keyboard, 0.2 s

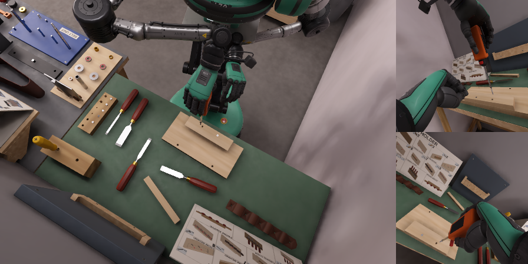R 42 680 325, 1 99 -13, -49 -11 -86, 36, tips 10 16 124, 20 65 126, 4 68 126, -13 64 122, -28 61 109. L 126 789 410, -25 69 -68, -21 64 74, 0, tips 13 -49 121, 22 -49 125, 3 -49 124, -13 -51 122, -28 -53 110. Base. Camera 1732, 3 94 33, 100 -4 0

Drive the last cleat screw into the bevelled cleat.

R> d8 f4 s1 x15
